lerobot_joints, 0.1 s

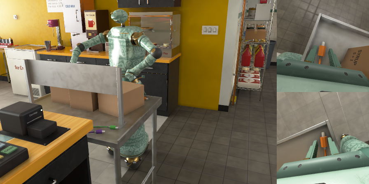R joints 70 35 -100 77 88 -86 -27, 495 -281 45, 8 -26 -96, -97 -25 -1, 34. L joints 54 73 -104 118 84 -107 35, 190 448 47, -28 48 -83, 86 51 0, 38. Torso joints 493. Base. Camera 1542 1885 750, -63 -70 -33, -74 67 -2
{"right_j1.pos": 70.0, "right_j2.pos": 34.7, "right_j3.pos": -100.4, "right_j4.pos": 76.8, "right_j5.pos": 87.5, "right_j6.pos": -86.4, "right_j7.pos": -27.2, "right_grip.pos": 31, "left_j1.pos": 53.6, "left_j2.pos": 72.8, "left_j3.pos": -104.3, "left_j4.pos": 118.4, "left_j5.pos": 84.2, "left_j6.pos": -106.5, "left_j7.pos": 34.9, "left_grip.pos": 34, "t1.pos": 493.4, "forward.pos": 0.0, "left.pos": 0.0, "turn_left.pos": 0.0}

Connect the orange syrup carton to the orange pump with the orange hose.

{"right_j1.pos": 68.3, "right_j2.pos": 33.3, "right_j3.pos": -100.3, "right_j4.pos": 73.8, "right_j5.pos": 86.2, "right_j6.pos": -84.5, "right_j7.pos": -28.1, "right_grip.pos": 31, "left_j1.pos": 51.8, "left_j2.pos": 70.8, "left_j3.pos": -104.5, "left_j4.pos": 115.1, "left_j5.pos": 82.2, "left_j6.pos": -103.7, "left_j7.pos": 34.1, "left_grip.pos": 34, "t1.pos": 493.4, "forward.pos": 0.0, "left.pos": 0.2, "turn_left.pos": 0.0}
